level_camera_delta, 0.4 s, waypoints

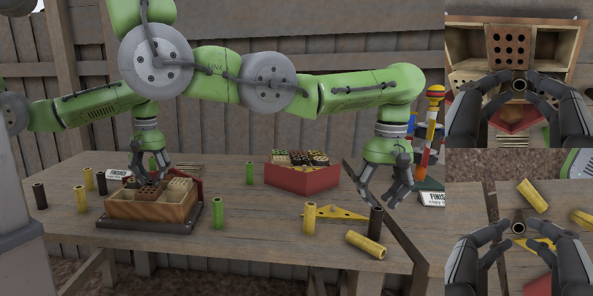R 353 298 563, 0 100 0, -99 0 16, 22, tips 18 -19 147, 18 19 146, -18 19 146, -18 -19 146. L -214 305 729, -2 100 1, -99 -2 16, 19, tips 19 18 147, 18 -17 146, -18 -16 146, -18 17 147. Base. Camera 404, -1 29 96, 100 2 0

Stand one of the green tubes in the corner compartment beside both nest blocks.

R500500500500501500501t500500500i500500500m500500500r500500500 L492481538500500501503t500501500i500498500m500497500r500502500 B500500500
